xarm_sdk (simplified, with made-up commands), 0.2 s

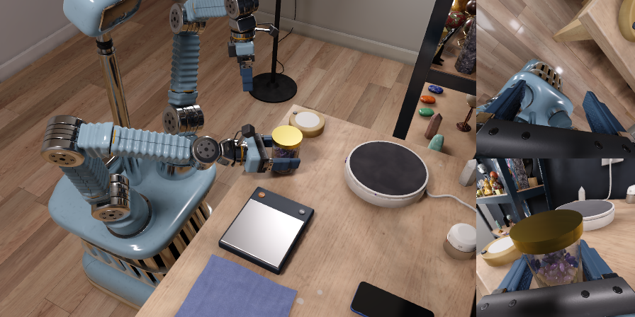R 537 -18 924, 77 62 -17, 63 -78 0, 70. L 310 191 944, 14 -11 -98, 51 -84 17, 94. Camera 804 -837 1743, -32 63 -70, 89 46 1
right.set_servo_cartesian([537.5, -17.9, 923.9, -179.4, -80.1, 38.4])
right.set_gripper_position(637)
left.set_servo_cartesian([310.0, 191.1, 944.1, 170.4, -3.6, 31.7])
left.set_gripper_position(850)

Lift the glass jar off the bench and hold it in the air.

right.set_servo_cartesian([537.8, -18.2, 932.2, -179.1, -80.0, 38.1])
right.set_gripper_position(547)
left.set_servo_cartesian([310.3, 190.9, 944.1, 170.4, -3.6, 31.7])
